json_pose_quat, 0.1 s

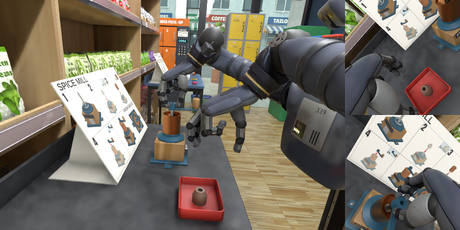R 484 -140 1026, 0 0 -100, 99 -15 0, 15, tips 15 31 124, 24 60 125, 6 62 125, -10 43 56, -22 42 51. L 404 98 1003, 0 0 -100, -93 36 0, 71, tips 15 -3 125, 23 -89 125, 6 -90 126, -10 -40 66, -21 -39 60. Base. Camera 539 512 1198, -8 -95 -31, -100 7 4
{"right": {"position": [0.484, -0.140, 1.026], "rotation": [0.000, -0.757, -0.653, -0.003], "gripper": 0.015, "thumb": [0.015, 0.031, 0.124], "index": [0.024, 0.060, 0.125], "middle": [0.006, 0.062, 0.125], "ring": [-0.010, 0.043, 0.056], "little": [-0.022, 0.042, 0.051]}, "left": {"position": [0.404, 0.098, 1.003], "rotation": [0.002, -0.567, 0.824, -0.002], "gripper": 0.071, "thumb": [0.015, -0.003, 0.125], "index": [0.023, -0.089, 0.125], "middle": [0.006, -0.090, 0.126], "ring": [-0.010, -0.040, 0.066], "little": [-0.021, -0.039, 0.060]}, "base": [0.000, 0.000, 0.000]}

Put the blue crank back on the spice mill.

{"right": {"position": [0.484, -0.141, 1.026], "rotation": [0.000, -0.757, -0.654, 0.000], "gripper": 0.000, "thumb": [0.017, 0.045, 0.120], "index": [0.023, 0.053, 0.123], "middle": [0.006, 0.054, 0.121]}, "left": {"position": [0.405, 0.097, 1.004], "thumb": [0.015, -0.004, 0.125], "little": [-0.021, -0.039, 0.059]}}
